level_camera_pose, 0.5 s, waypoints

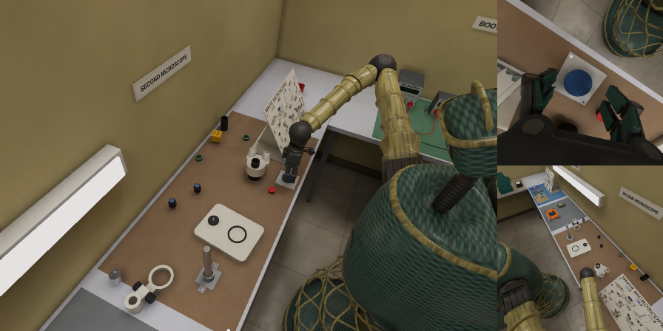R 253 961 890, 0 100 0, -16 0 -99, 84. Base. Camera 1020, 5 72 69, 100 -7 0
R563740473500600500484500401084 B500500500

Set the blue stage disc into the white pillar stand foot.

R563748474500600500485500401084
